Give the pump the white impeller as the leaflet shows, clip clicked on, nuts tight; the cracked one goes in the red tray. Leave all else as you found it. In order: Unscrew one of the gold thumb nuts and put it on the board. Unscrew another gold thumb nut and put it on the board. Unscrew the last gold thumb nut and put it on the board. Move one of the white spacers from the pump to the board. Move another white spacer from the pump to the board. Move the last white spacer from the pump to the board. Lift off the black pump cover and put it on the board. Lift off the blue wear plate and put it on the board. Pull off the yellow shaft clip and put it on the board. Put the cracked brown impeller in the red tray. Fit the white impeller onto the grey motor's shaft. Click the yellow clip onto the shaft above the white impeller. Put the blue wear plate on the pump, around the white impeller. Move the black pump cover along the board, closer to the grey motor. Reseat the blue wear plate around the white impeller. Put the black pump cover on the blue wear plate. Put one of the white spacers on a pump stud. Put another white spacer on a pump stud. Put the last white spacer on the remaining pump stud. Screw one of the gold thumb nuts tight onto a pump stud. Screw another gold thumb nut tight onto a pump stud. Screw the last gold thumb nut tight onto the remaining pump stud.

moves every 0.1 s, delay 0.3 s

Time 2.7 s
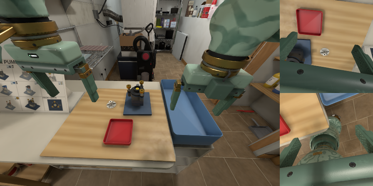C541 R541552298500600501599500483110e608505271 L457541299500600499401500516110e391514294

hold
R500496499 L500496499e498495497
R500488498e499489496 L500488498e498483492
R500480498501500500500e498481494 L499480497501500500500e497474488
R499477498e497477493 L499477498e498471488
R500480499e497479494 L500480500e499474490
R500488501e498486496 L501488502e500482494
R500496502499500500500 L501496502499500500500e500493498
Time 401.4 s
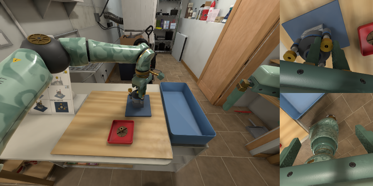C541 R579552293500600500588501453110e631514244 L505585349500600500427500432022e442519316

L500499500500541501500
L500499500500523501500
L500499500500508501500
hold
hold
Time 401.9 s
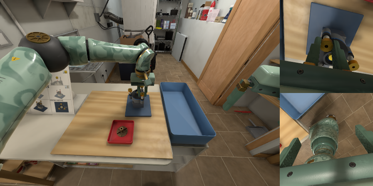C541 R579552293500600500588501453110e631514244 L505585349501600500400501505022e442518316

L500499500501500500510
L500499500501500500509
hold
hold
L499500499500497501500
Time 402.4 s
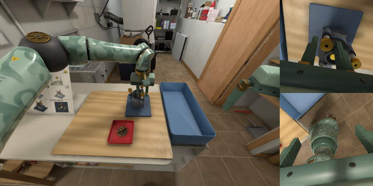C541 R579552293500600500588501453110e631514244 L505585349501600500400501508031e442518315

L500500499500484500500
L500499499500469500500
L500499500500454499500
L500500500500444499500
L499500499500440499500
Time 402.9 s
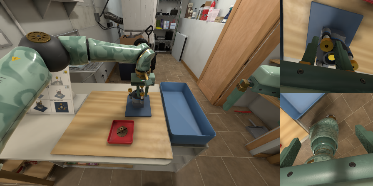C541 R579552293500600500588501453110e631514244 L505585349500600500400500492031e443518315

L499500499500439499500
L500500499500439499500
L500500499500439499500
L500499500501439500500
L500499500501439500500
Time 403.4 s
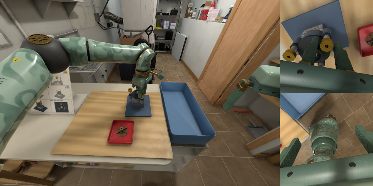C541 R579552293500600500588501453110e631514244 L505585349500600500456500410031e442519316

L500499499500439499500
L500500499500439499500
L499500500501440499500
L500500499501440499500
L500499499500439499500
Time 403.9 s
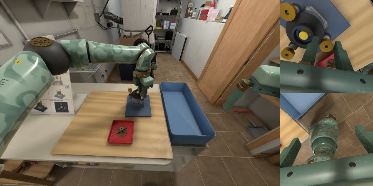C541 R579552293500600500588501453110e631514244 L505585349500600500571500429031e442521316

L500499499500439500500
L500499500500439500500
L500500500500439499500
L500500499500439499500
L500500499500439499500
